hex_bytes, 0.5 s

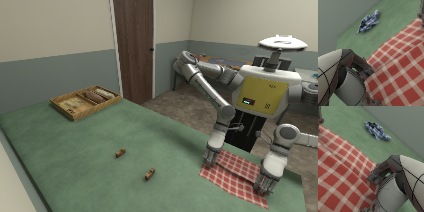R 287 574 488, -2 100 -1, -55 -2 -83, 61, tips 12 12 134, 25 88 136, 7 89 135, -11 89 131. L 448 574 371, -1 100 -1, 62 1 78, 52, tips 13 -17 134, 25 -85 135, 6 -85 135, -11 -85 131. Base. Camera 1410, 1 50 87, 100 -3 0

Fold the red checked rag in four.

8008058048008008009D880581A7FB7FF7D98007FF7D88038017CE8007FF7FB804800800800EF28216827B37EF8F37CD7FF8A37E680086F801800800800
